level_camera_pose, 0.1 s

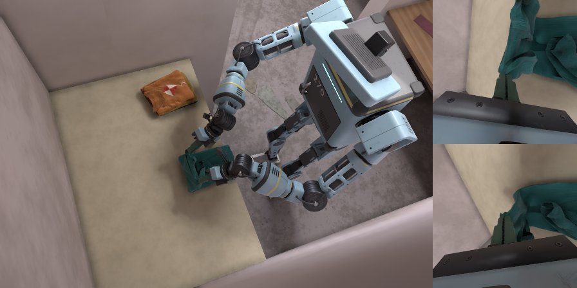R 54 1512 555, -59 72 -36, 69 69 22, 2. L 102 1513 423, -69 72 -10, 69 69 24, 2. Base. Camera 1670, 10 93 36, 99 -11 0
R513878389441572464569569522002 L525878356431572490569569524002 B500500500

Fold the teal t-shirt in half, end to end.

R519878391438569463567571522001 L531879358429570489566571523001
